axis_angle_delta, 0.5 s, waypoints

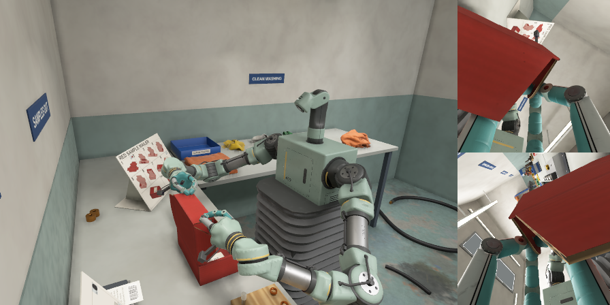R 533 -77 226, 2 100 -5, -83 -1 -55, 0, tips 0 -8 143, 7 5 144, -6 0 142. L 533 95 226, 6 -100 -5, 84 2 55, 0, tips 0 8 144, 7 -5 144, -6 0 143. Base. Camera 831 783 701, -44 -83 -33, -89 46 2

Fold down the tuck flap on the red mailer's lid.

right position: 0.7 0.1 -2.1; rotation: -0.60 -0.80 -0.08 24.7; gripper: 0.7; thumb: 0.0 1.4 -0.8; index: -1.8 -1.6 -1.5; middle: 1.8 -0.7 -1.3
left position: 0.6 -0.2 -1.8; rotation: 0.61 -0.79 0.07 25.0; gripper: 0.9; thumb: 0.0 -1.4 -0.8; index: -2.0 1.5 -1.6; middle: 1.9 0.8 -1.5
base: 0.0 0.0 0.0
